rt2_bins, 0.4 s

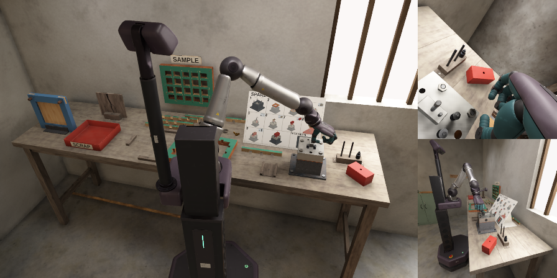R 247 -525 194, 0 0 -100, 0 -100 0, 16, tips 17 25 107, 17 69 107, 6 43 74, -9 40 66, -21 39 60. Base. Camera -972 -184 1055, 81 13 -57, 12 -99 -5

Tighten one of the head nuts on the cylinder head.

0 128 128 128 128 128 128 212 128 128 128 128 128 128 128 128 128 128 128 128 128 128 128 128 128 128
